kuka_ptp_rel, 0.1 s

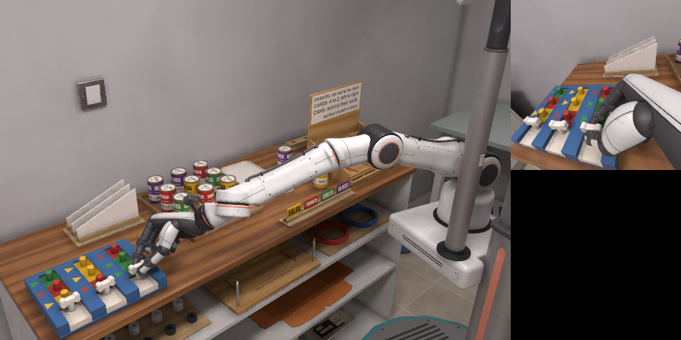R joints -85 65 44 -59 30 117, 196 970 67, -21 71 -67, 96 26 -2, 2, tips 21 48 177, 23 78 179, 9 64 90, -14 60 80, -31 59 72. Torso joints 479. Base. Camera -838 1124 820, 82 -38 -44, -42 -91 0

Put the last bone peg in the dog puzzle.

PTP_REL {A1 0.00, A2 0.11, A3 0.00, A4 -0.16, A5 -0.08, A6 0.22}
GRIP(0.6)
